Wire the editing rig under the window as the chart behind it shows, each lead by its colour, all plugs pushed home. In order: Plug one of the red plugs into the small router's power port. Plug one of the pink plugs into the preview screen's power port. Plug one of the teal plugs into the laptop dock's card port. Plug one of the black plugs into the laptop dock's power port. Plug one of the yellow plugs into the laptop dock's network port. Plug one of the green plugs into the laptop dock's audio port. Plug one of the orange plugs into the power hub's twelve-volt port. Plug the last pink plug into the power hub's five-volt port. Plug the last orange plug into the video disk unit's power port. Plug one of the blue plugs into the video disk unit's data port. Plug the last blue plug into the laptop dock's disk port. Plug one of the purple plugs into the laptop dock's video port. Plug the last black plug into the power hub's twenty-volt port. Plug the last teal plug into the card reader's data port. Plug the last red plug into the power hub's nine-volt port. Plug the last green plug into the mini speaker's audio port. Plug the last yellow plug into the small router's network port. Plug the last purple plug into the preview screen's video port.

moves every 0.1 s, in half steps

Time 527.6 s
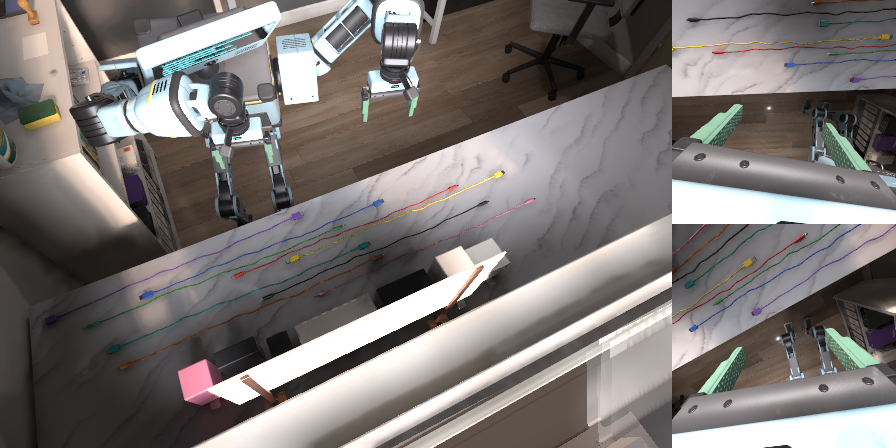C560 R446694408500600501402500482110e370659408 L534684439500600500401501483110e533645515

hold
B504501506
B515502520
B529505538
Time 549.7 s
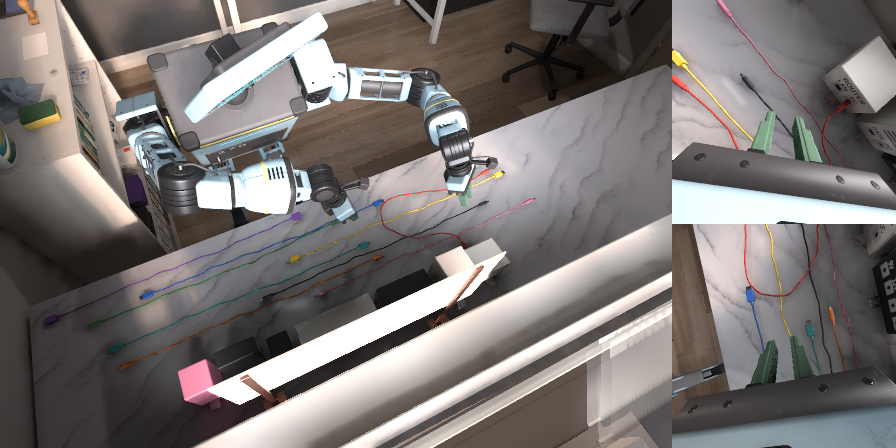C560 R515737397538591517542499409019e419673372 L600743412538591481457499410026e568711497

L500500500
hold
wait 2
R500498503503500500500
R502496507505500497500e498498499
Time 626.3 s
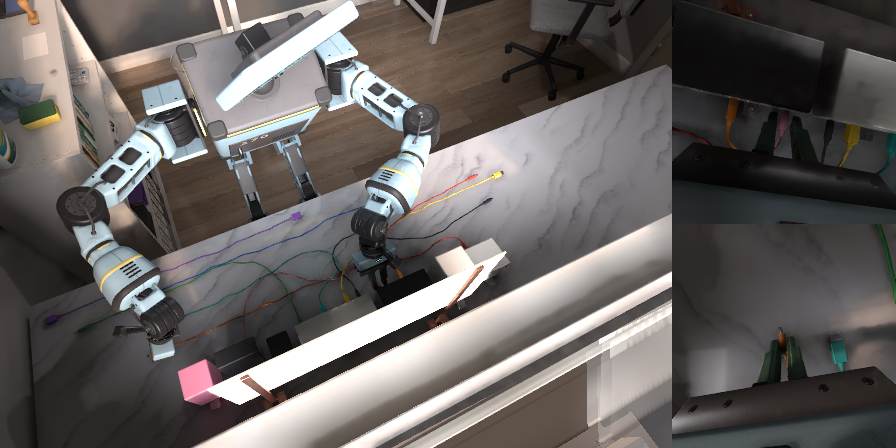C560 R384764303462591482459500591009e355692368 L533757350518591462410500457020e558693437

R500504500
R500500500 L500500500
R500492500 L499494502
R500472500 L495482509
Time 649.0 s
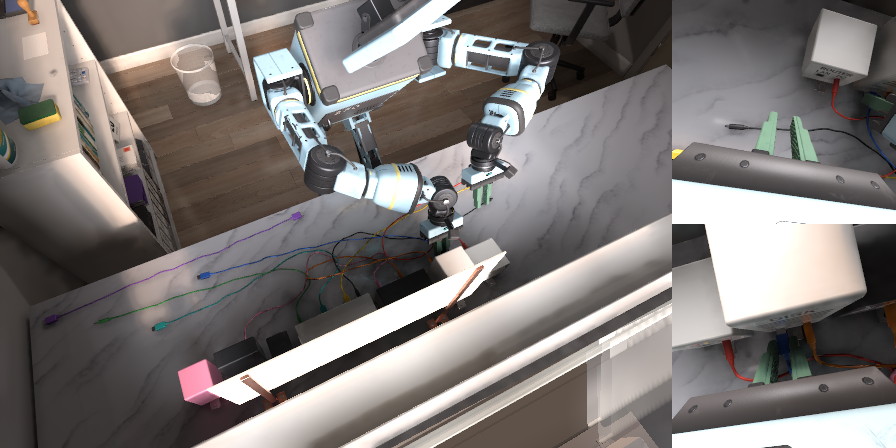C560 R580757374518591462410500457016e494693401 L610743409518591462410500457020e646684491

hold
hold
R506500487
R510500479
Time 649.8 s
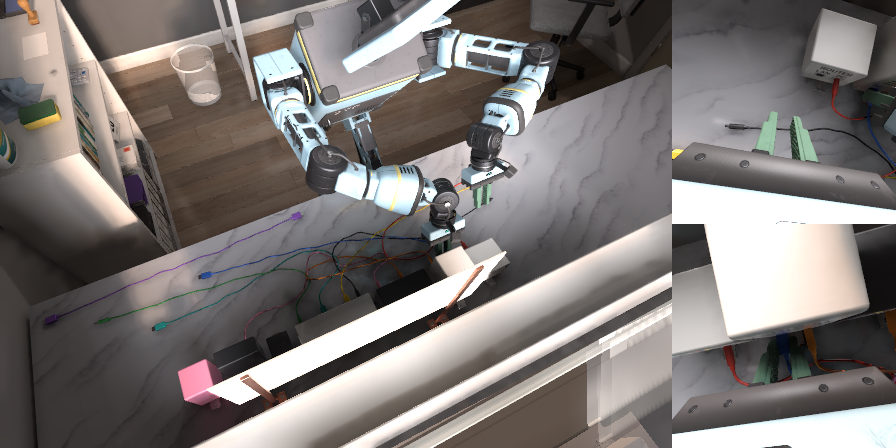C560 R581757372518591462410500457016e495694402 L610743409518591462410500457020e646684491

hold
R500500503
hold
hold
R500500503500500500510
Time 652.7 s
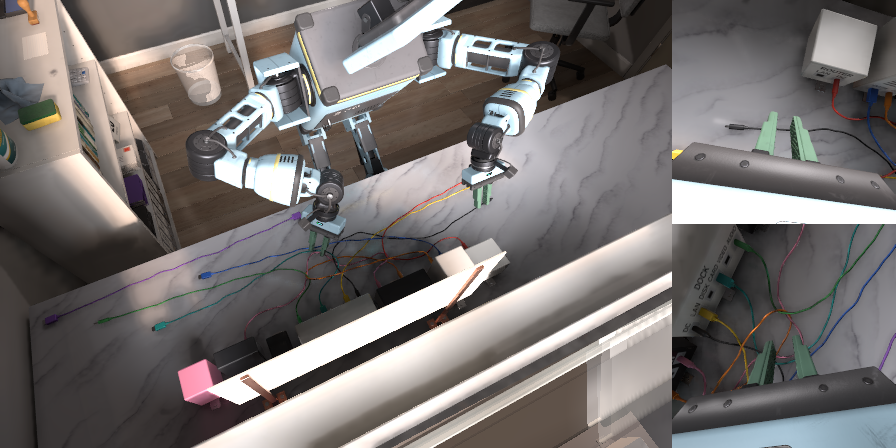C560 R486746370482591462410500545025e423684404 L610743409518591462410500457020e646685491

R380500486500536500500e420518544
R380500486500534500500e427516548
R380500486499534502500e430522550
R380502486500536503500e440526548
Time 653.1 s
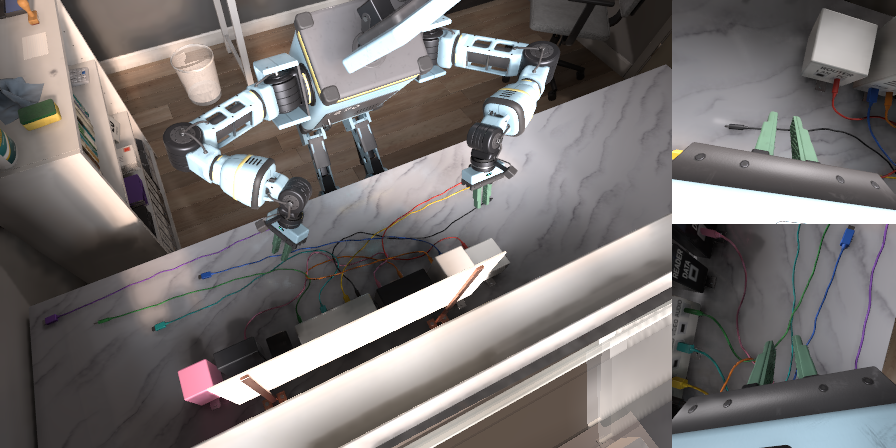C560 R459747366472591468425501566025e406689415 L610743409518591462410500457020e646684491

R381500484502536501500e444526549
R381500484500534500500e448528550
R380500486499534502500e457526547
R380502486499534502500e465526544
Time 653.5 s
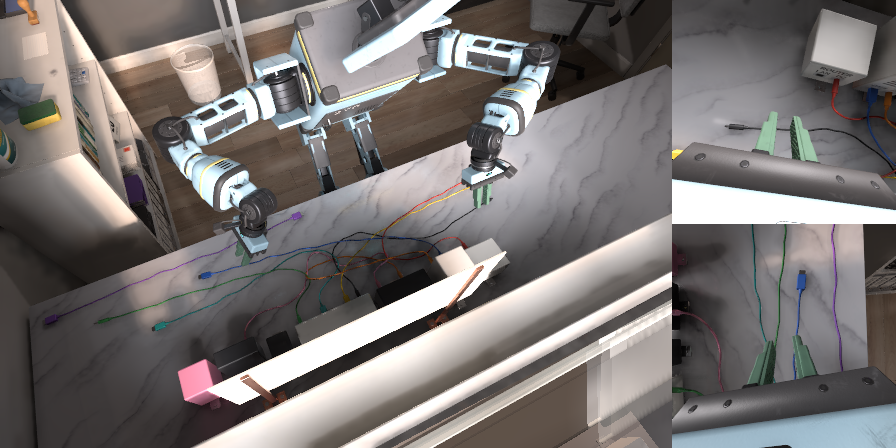C560 R433747363465591477445500584025e395695426 L610743409518591462410500457020e646684491

R383500486499536502500
R390500487502534501500
R401500489502528501500
R427500492499520502500
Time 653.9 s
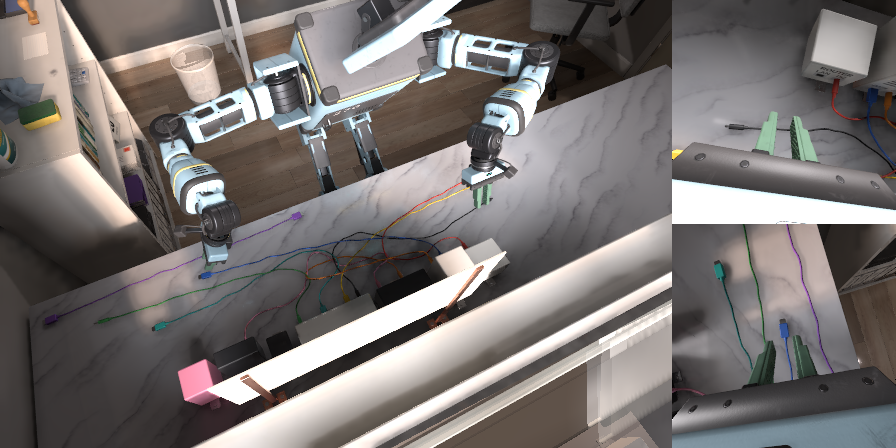C560 R410747360461591486466500594025e390699433 L610743409518591462410500457020e646684491

R459500496499512502500
R484500497
hold
hold
R500500500
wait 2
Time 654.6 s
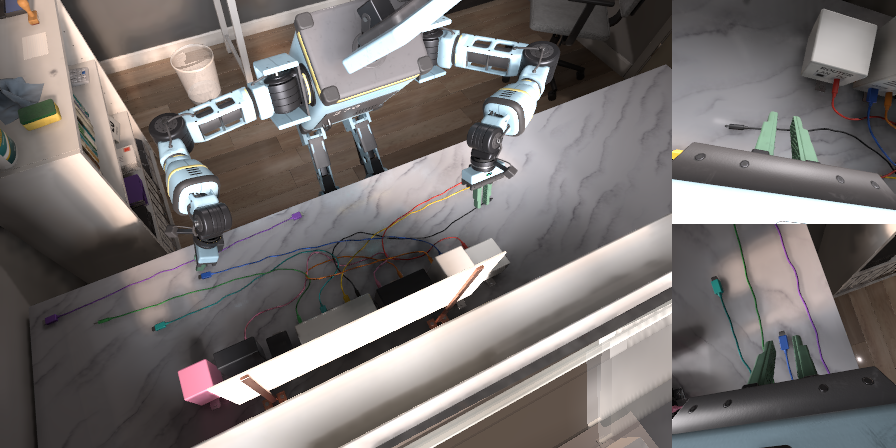C560 R407747360460591487469500595025e389699434 L610743409518591462410500457020e646684491

R501512498500502500500
R503528497
R504550493500502500500
R505566491
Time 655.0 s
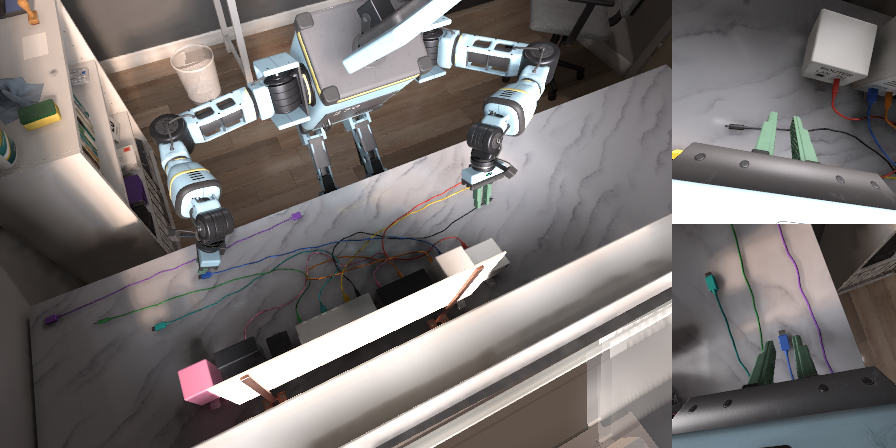C560 R407753359459591488471500596025e390699433 L610743409518591462410500457020e646684491

R502564494
R500548500
R500530500
R500516500
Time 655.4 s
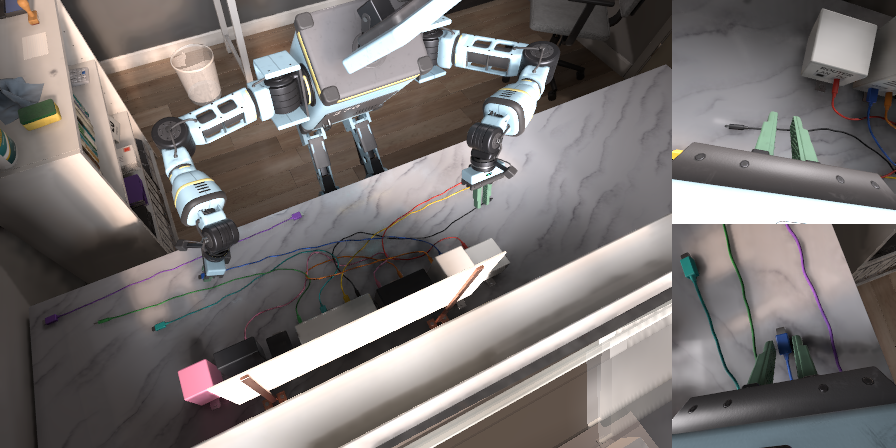C560 R407764358459591488471500596025e391700431 L610743409518591462410500457020e646684491

hold
hold
R500504500500500500475
hold
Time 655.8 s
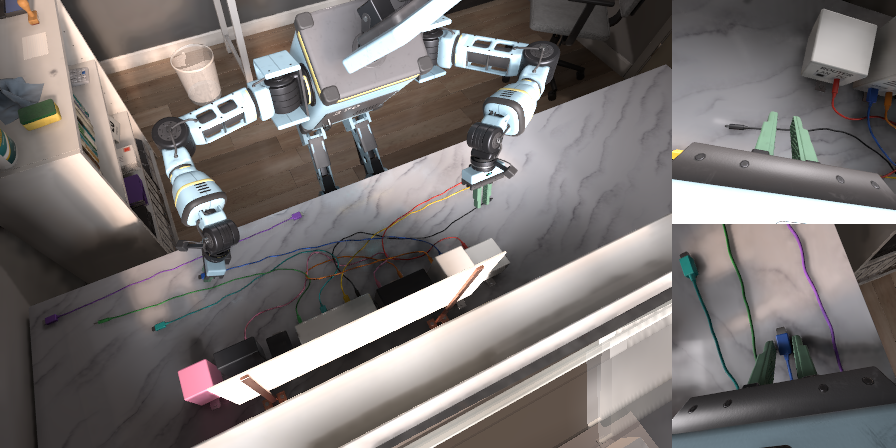C560 R407764358459590487471501596019e391700431 L610743409518591462410500457020e646684491

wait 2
R499502502
R499496502
R500480500
R503456500
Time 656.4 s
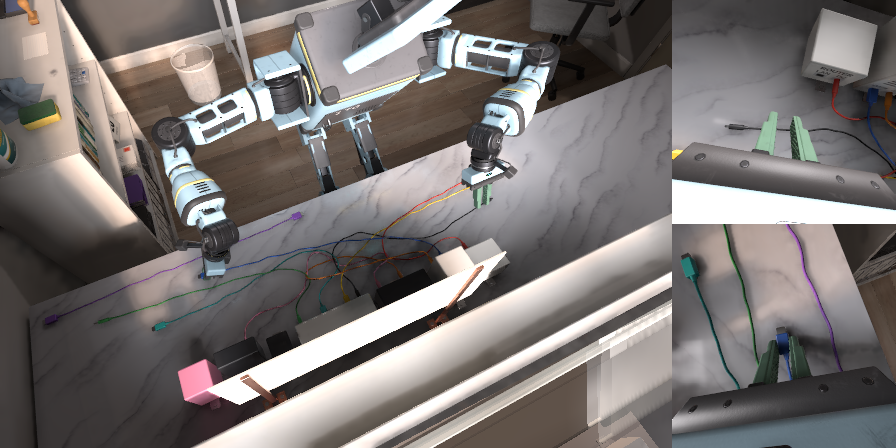C560 R407762358459591487471500596016e391700431 L610743409518591462410500457020e646684491

R511444499500494500500
R525444495500486500500
R549458492500472500500
R577478487500458500500
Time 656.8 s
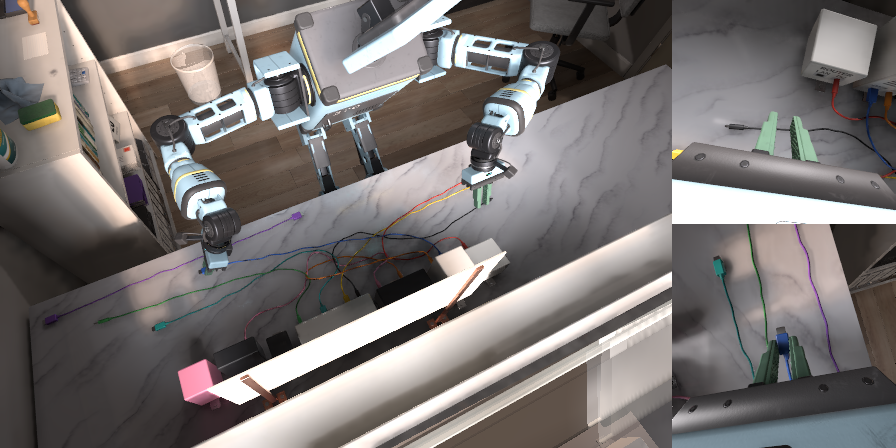C560 R413751358461591482460501592016e391699431 L610743409518591462410500457020e646684491

R594492486502448501500
R601496484501444498500e521482473 Le499500502
R602498486501444498500
R604500487500444500500
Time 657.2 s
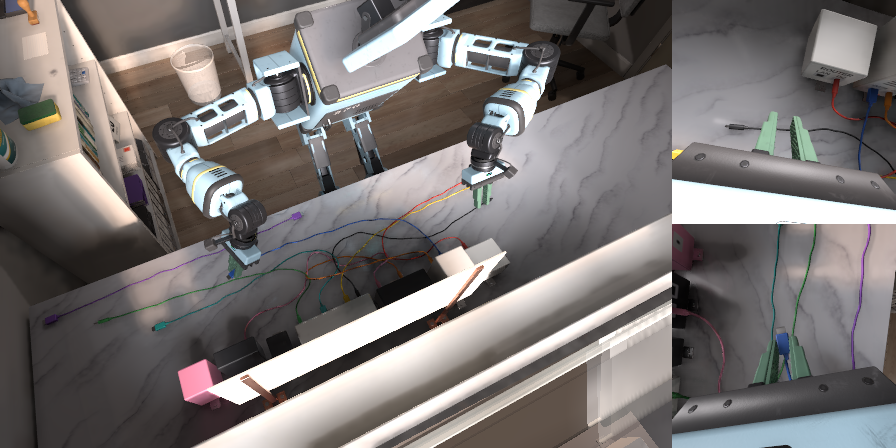C560 R435750354471590469427500568016e395696426 L610743409518591462410500457020e646684490

R604502487500442500500
R605498485500442497500e529484470 Le499500502
R605500488501442498500
R603498488500442500500
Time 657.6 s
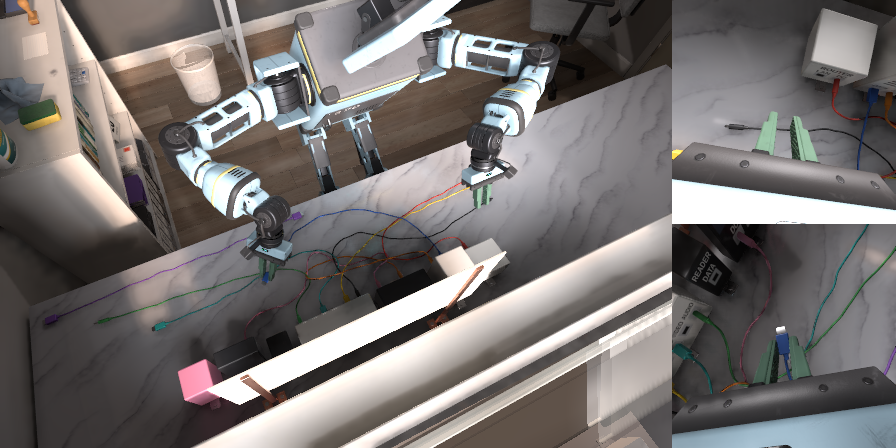C560 R458750352487591460405500531016e402693418 L610743409518591462410500457020e646684490

R603498488501444498500
R604500490501444498500
R605500488498442499500e544486467
R603500488498444499500e546484468
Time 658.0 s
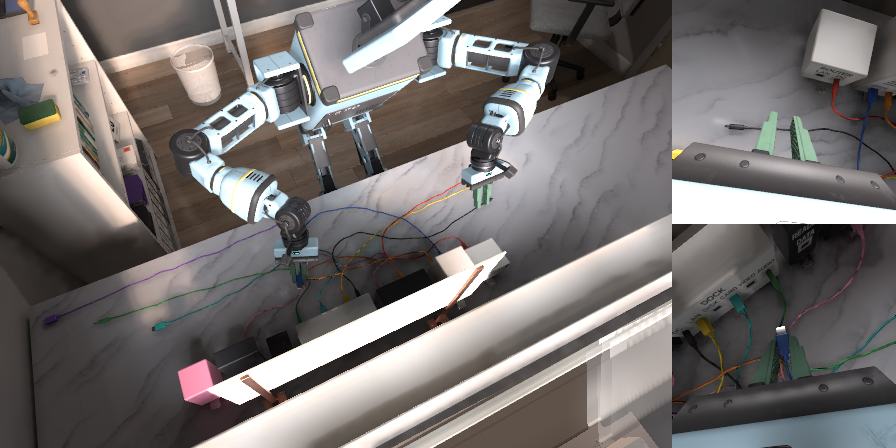C560 R480750349505591458401500488016e411690411 L610743409518591462410500457020e646684490

R592500485501452498500
R575508480501462498500
R554512478500474500500
R532516475500488500500
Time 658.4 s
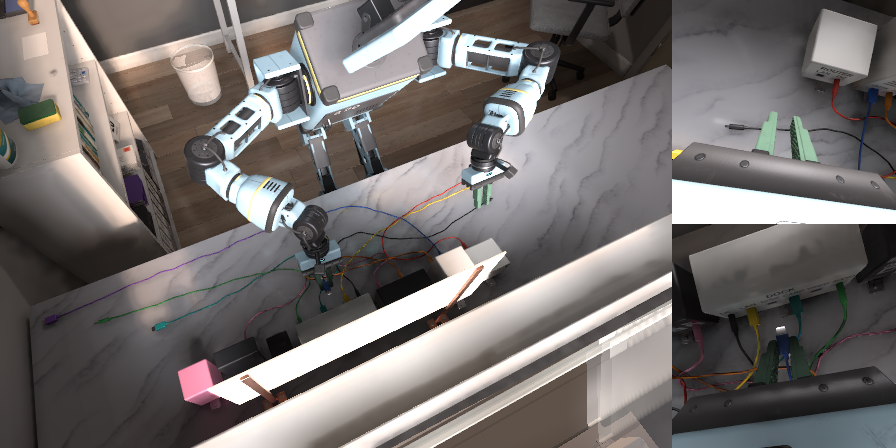C560 R497751345517591462409500459016e421690404 L610743409518591462410500457020e646684490

R516514479498496499500
R506508487
R502502494
hold
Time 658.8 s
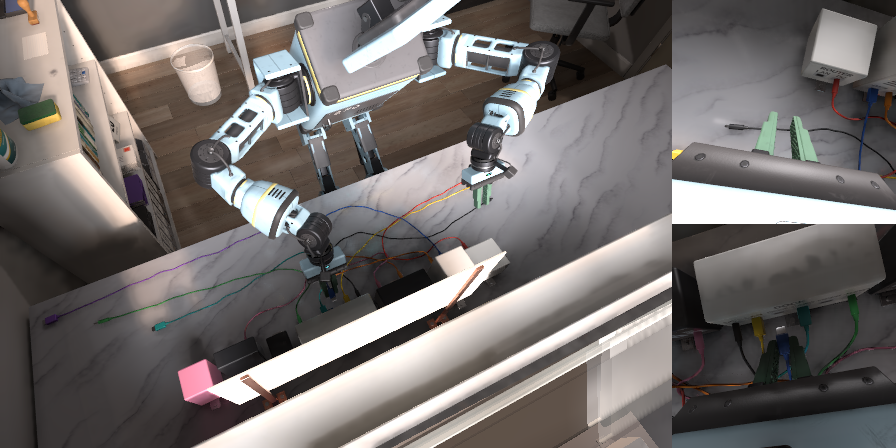C560 R500753342518590461409500458016e424691403 L610743409518591462410500457020e646684490

hold
hold
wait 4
R502508491
R506514484502500501500
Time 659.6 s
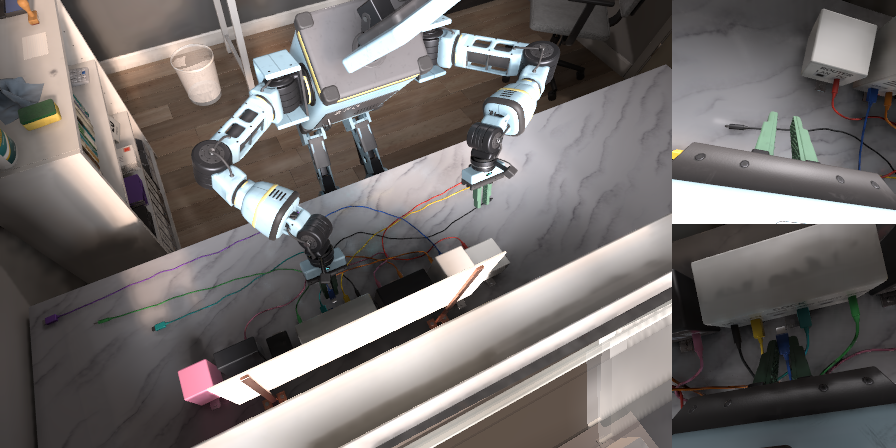C560 R500755341518591462409500458016e425691402 L610743409518591462410500457020e646684491

R507516482
R507514482
R507508485
R506502487
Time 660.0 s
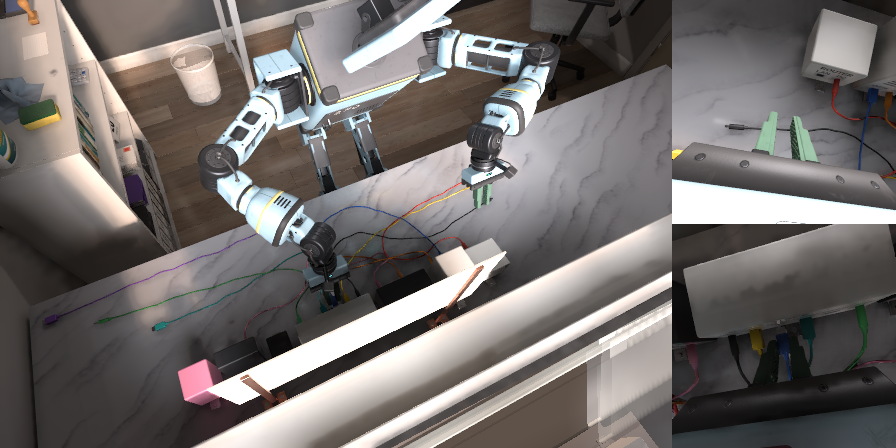C560 R502757337518591462409500458016e428692401 L610743409518591462410500457020e646684491

R506500487
R505500488
hold
R502500494
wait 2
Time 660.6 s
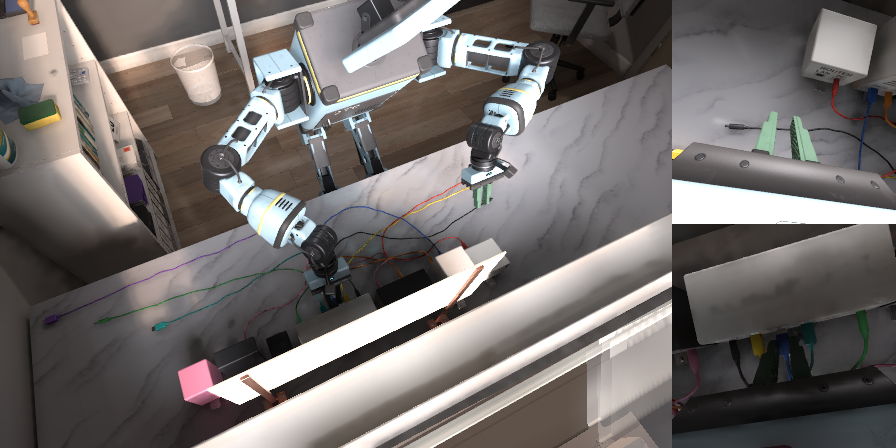C560 R502757336517591463409500458016e430692400 L610743409518591462410500457020e646684491

R505500485
R510500477e515498495
Re515494495
hold
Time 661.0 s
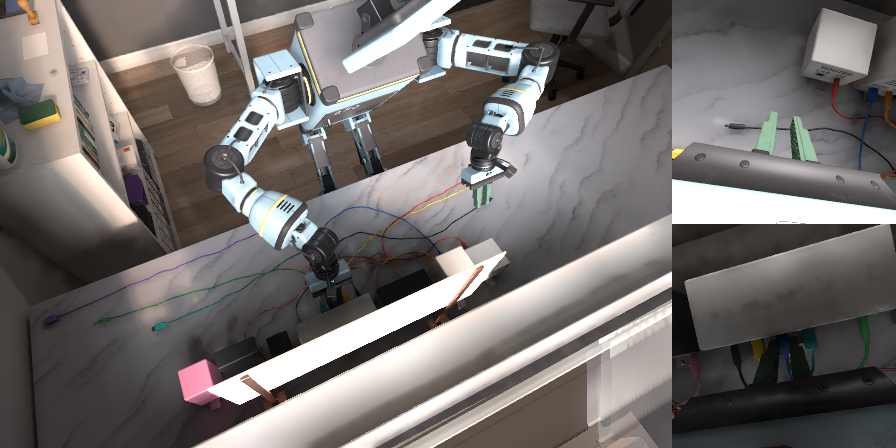C560 R503757335517591463409500458016e432692399 L610743409518591462410500457020e646684490

R502500494
R498500499
R499500502
hold
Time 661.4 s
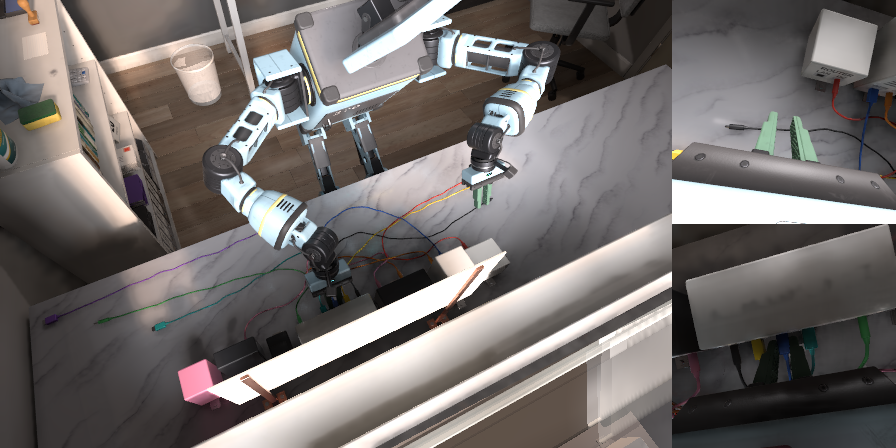C560 R503757335518591462409500457016e431692400 L610743409518591462410500457020e646684491

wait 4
R497500500
hold
R497500500500500500500
hold
hold
R499500502500500500512
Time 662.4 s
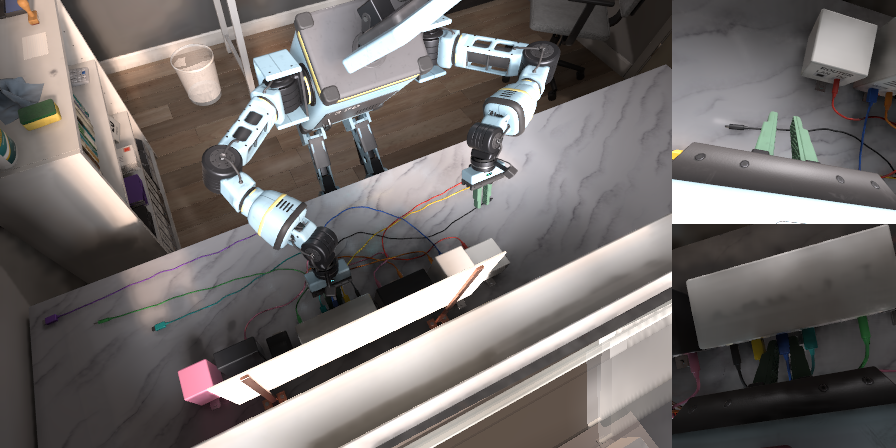C560 R503757335518591462410500457016e431692400 L610743409518591462410500457020e646684491

hold
hold
hold
R500496500 L502500501500498500500
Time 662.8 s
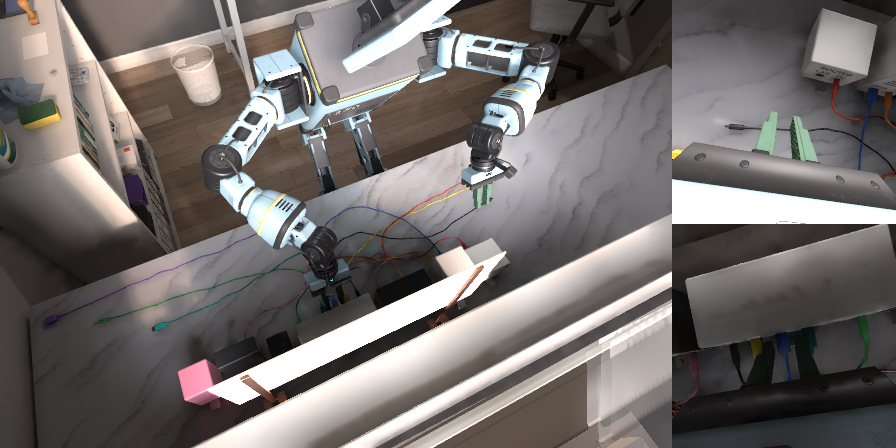C560 R503757335518591462410500457028e431692400 L610743409518591462410500457020e646684490

R499494502 L506500502500496500500
R495484509 L518502510500486500500
R491470519 L531502522500470500500
R484458537500496500500 L543504530500458500500
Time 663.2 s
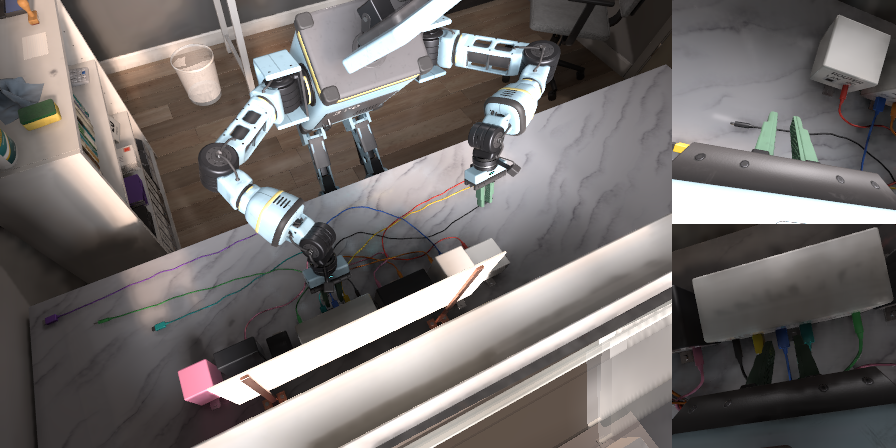C560 R502753337518591462410500457028e428691401 L614743411523591464416500446020e647685492

R477456554500490500500 L554504536500450500500
R469468569502478501500 L558504540500446500500e510496522
R467482580502460501500e429500542 L560504541500444500500e509494521
R468494586501448498500e426506549 L560504541501442498500
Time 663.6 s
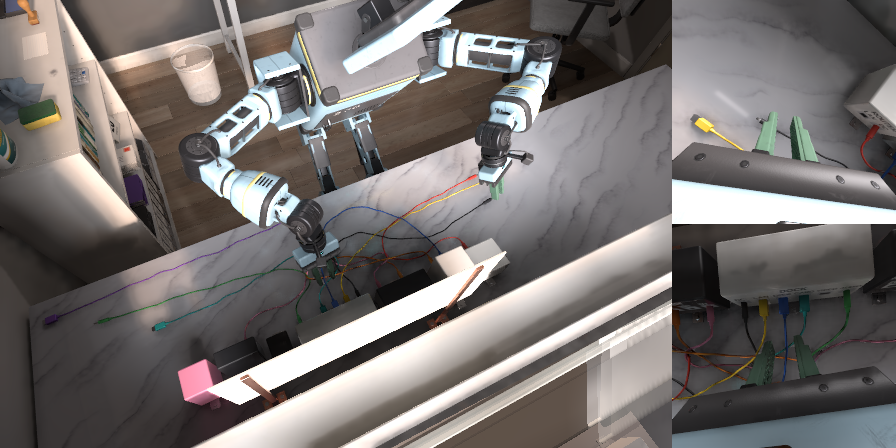C560 R495746351524591465418500442028e415689408 L626744419534591476443499418020e649684496

R468500586501442498500 L560504541501442498500
R467504587502440501500 L560504541500444500500
R467500587502440501500 L560504541500444500500
R467502587503440500500 L558504543500444500500
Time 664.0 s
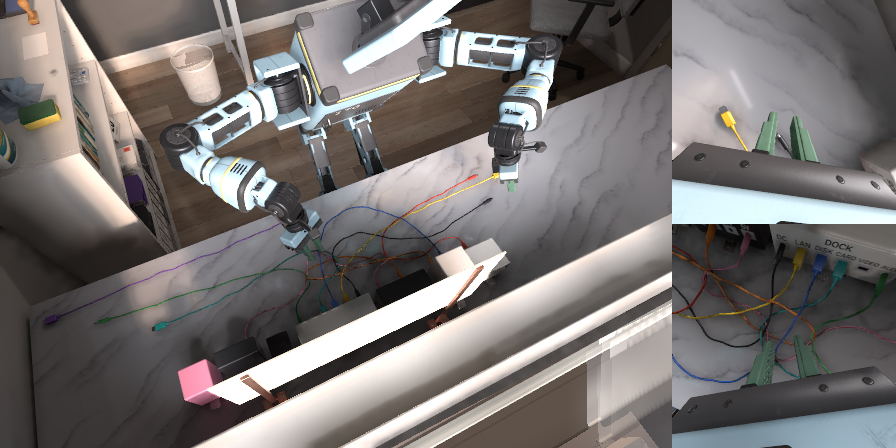C560 R488746370536591479450499413028e401693420 L639745428541591492483500401020e651686500

R467502587503438500500 L557504541500444500500e507504517
R465502589501438498500 L557504541501444498500e505498515
R464502588501440498500 L557504541501444498500
R464502588502440501500 L551504539500448500500
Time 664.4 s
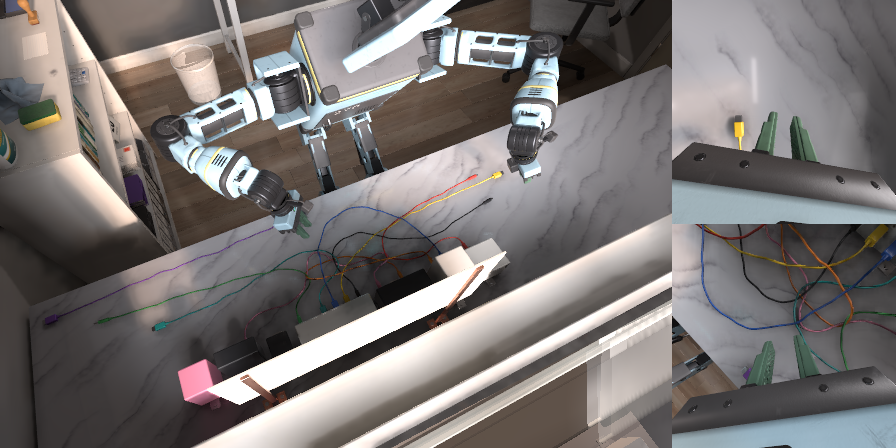C560 R480746389542591497493499400028e391698431 L652746437541591511525500403020e652687504

R464502588502438501500 L546504535500454500500
R465502583503442500500 L534502524500466500500
R468502573503448500500 L518502513500480500500
R476502556500460500500 L508500507501490498500
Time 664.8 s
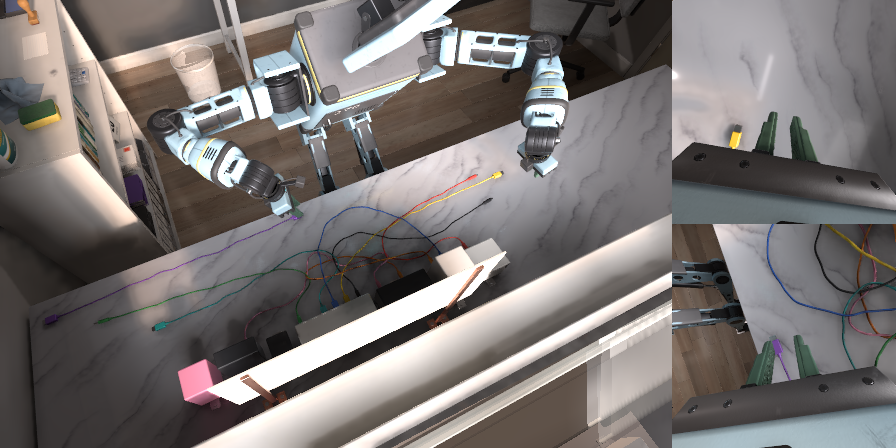C560 R473747406540591514535500406028e386701440 L659747443536591521550500413020e653688506

R487502534500476500500
R494500516 L501500498500500500500
R498500506502496501500
L500500500
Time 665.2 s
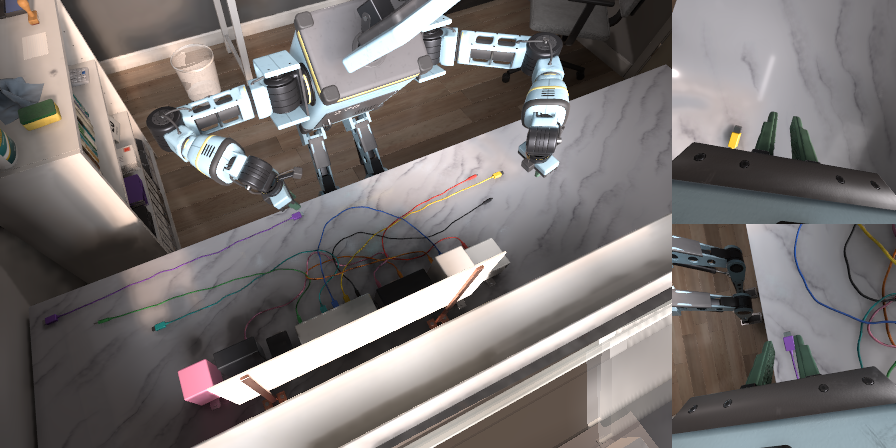C560 R471747411538591518545500410028e385701442 L660747443536591522551500414020e653688506

hold
hold
hold
R500512497
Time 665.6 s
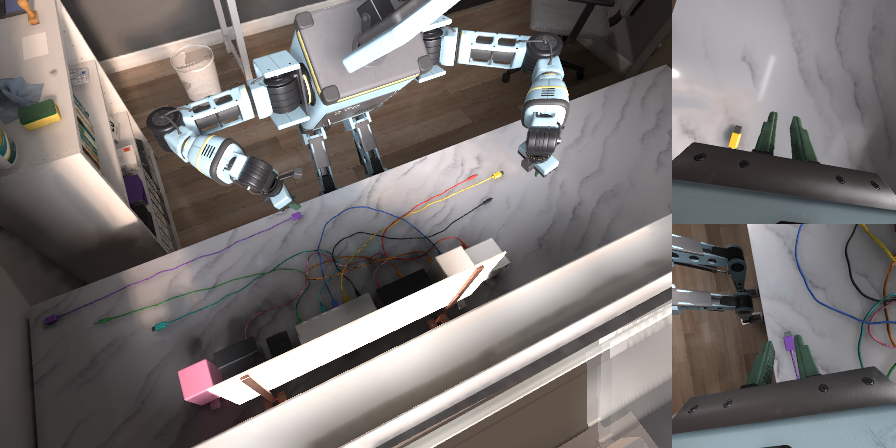C560 R471747411537591519545500411028e385701442 L660747443536591522551500414020e653688506

R498528496501502498500e500508506
R495552493e499510504
R495566493500502500500e499506502
R497562495e501504498
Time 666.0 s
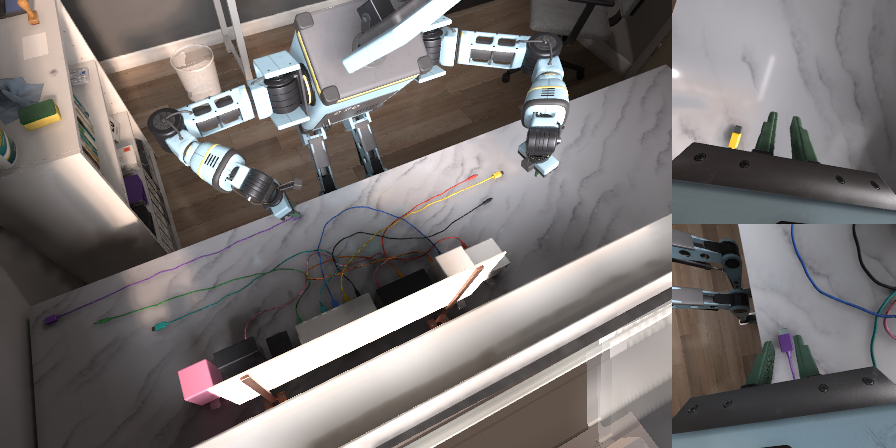C560 R470759410538591519544501410028e385703442 L660747443536591522551500414020e654688506

R498548499
R500530500
R500516500
R500506500
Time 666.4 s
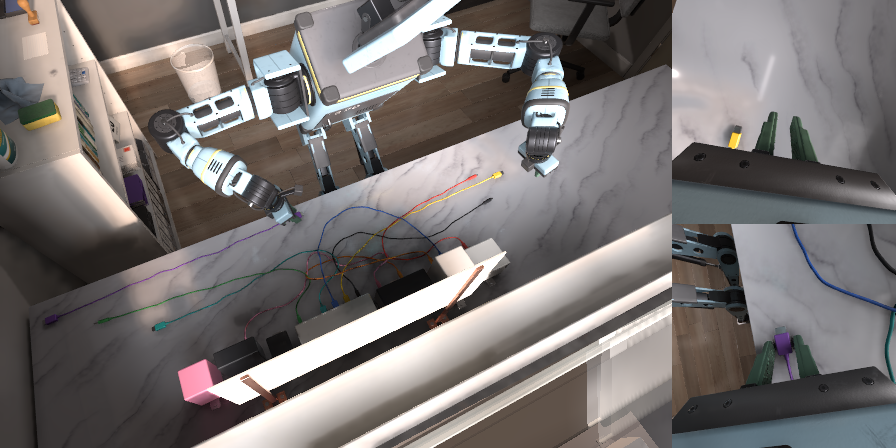C560 R470764409538591519544500410028e385703441 L660747443536591522551500414020e654688506

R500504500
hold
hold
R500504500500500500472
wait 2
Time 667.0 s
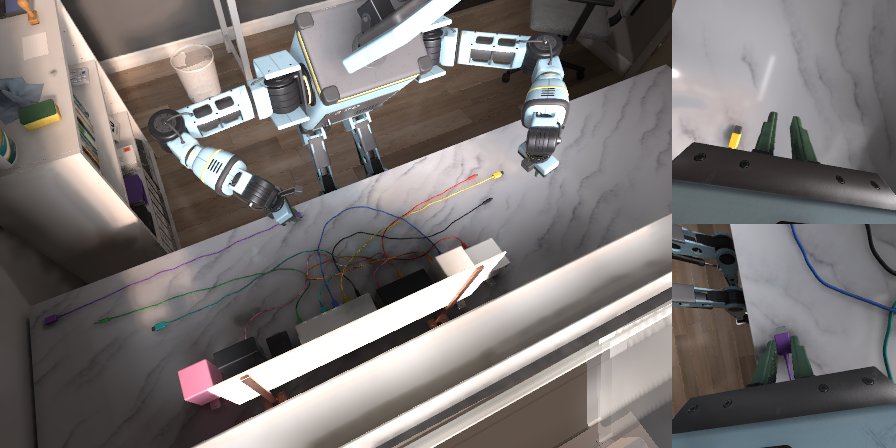C560 R470764409538591518544500410019e385703441 L660747443536591522551500414020e654688506

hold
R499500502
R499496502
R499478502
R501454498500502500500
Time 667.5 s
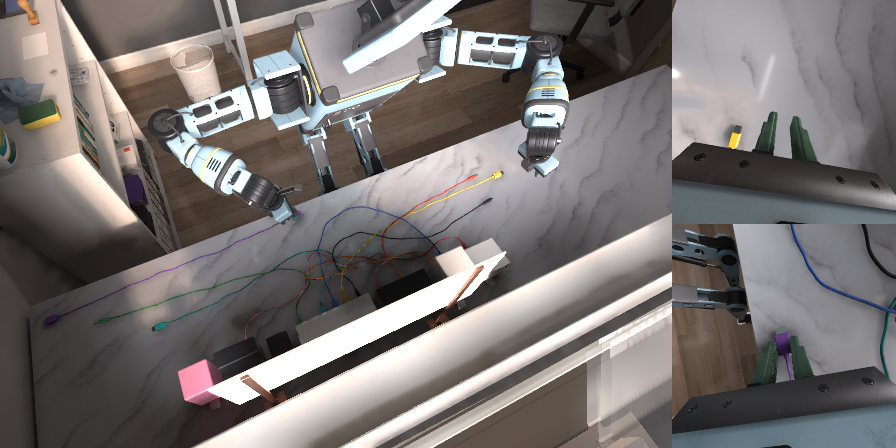C560 R470761409538591518544500410019e385703442 L660747443536591522551500414020e654688506

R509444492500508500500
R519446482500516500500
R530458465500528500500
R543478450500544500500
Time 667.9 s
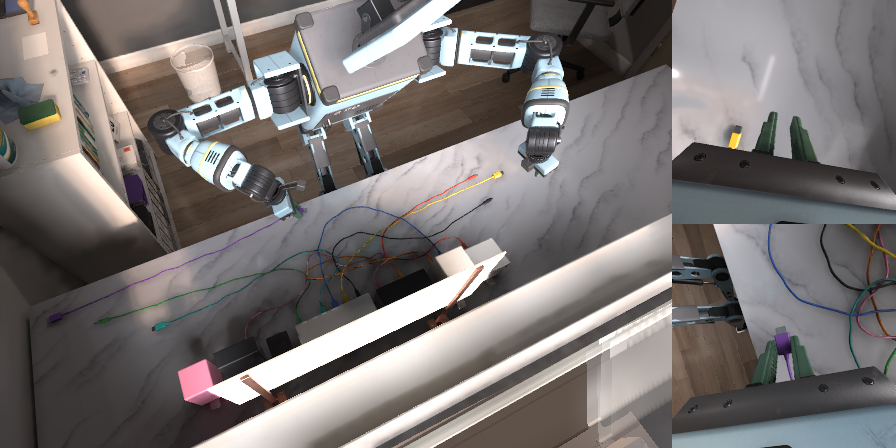C560 R475751404540591512528500404019e386701439 L660747443536591522551500414020e654688506

R555492439500554500500
R558498433500558500500
R556498432498558499500
R556498432498558499500e543476444 Le499500502
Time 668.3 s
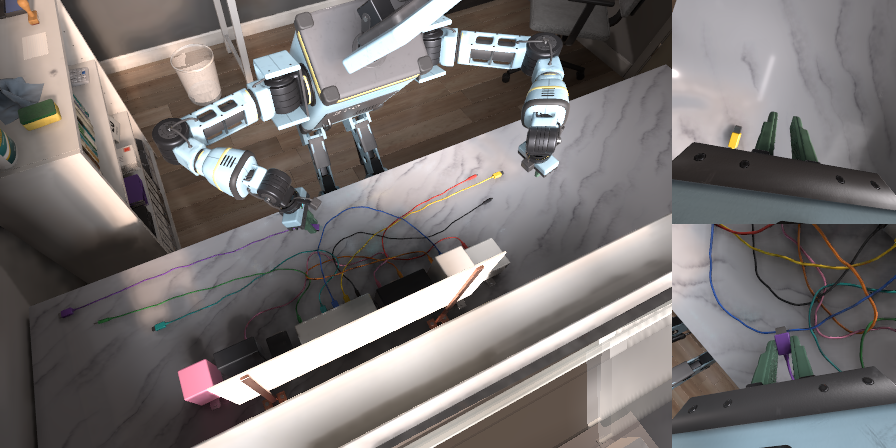C560 R487750390542591494485501401019e393698428 L660747443536591522551500414020e653688506

R558498433497560500500e550472443
R556500432499560502500e558472442
R555500434500558500500e564476442 Le498494499
R553498432498558499500e570480444
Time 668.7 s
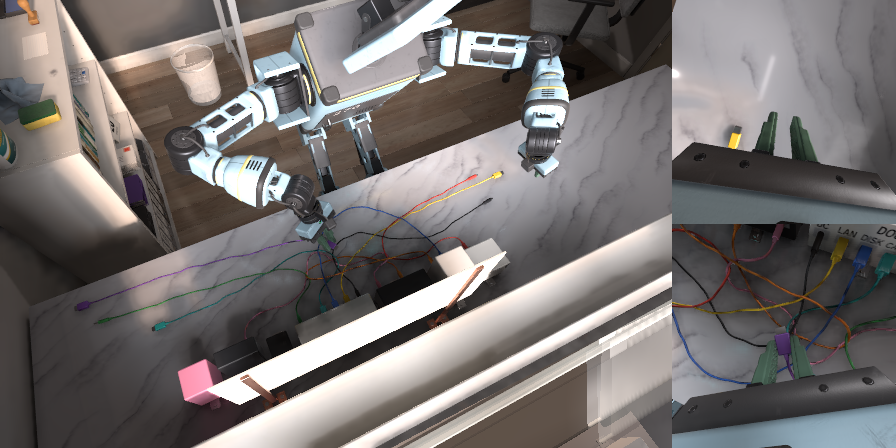C560 R500750375535591477445500417019e406692415 L660747443536591522551500414020e653688506

R553498435497560500500e573478447
R553498435499560502500e586480447
R551498435500554500500e585484454
R545502439498546499500e577492463
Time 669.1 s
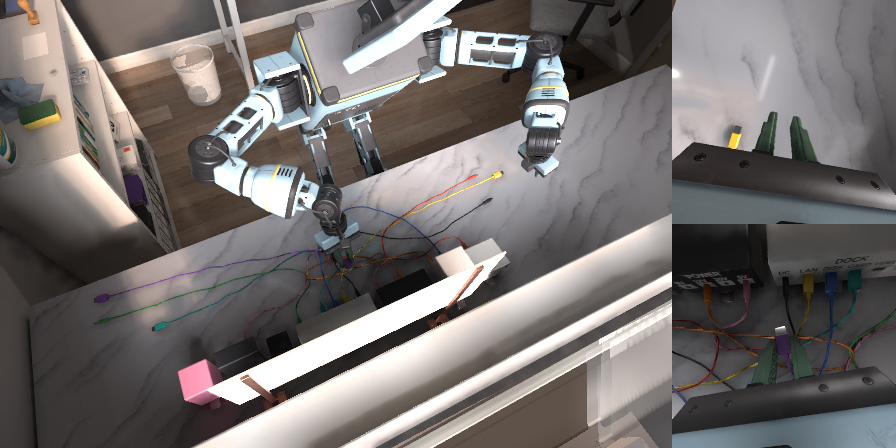C560 R511749361523591465415500447019e423688403 L660747443536591522551500414020e653688506

R537502448497532500500e563496473
R525506458499518502500e544498483
R516504469e523500491
R507504482e515502495
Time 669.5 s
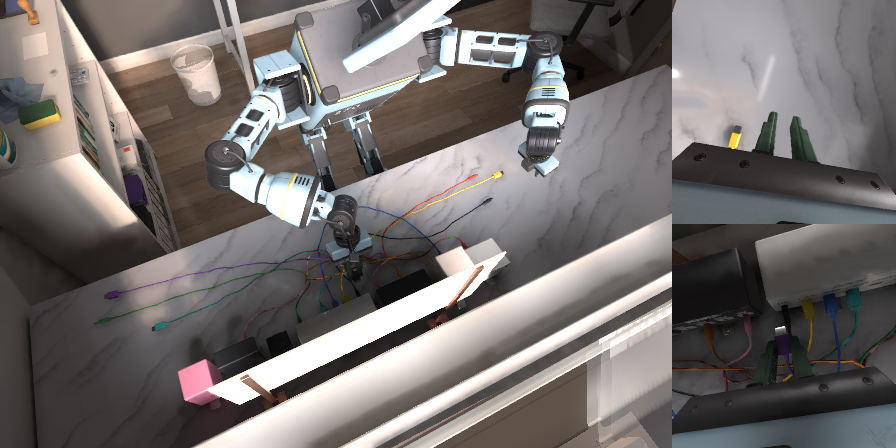C560 R517750353518591462410500457019e434687399 L660747443536591522551500414020e653687506

R502502494
L500500500
hold
R500500500
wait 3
B500496500
